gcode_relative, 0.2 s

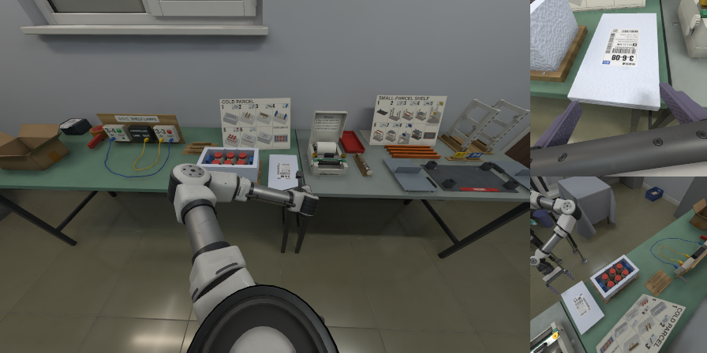R 784 -126 65, 81 11 -57, 20 -97 11, 110. Base. Camera 252 -2 662, 72 -2 -70, -3 -100 0

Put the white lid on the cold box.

G91 G1 X5.6 Y2.3 Z-11.6 A0.0 B-0.6 C0.0 S110.0
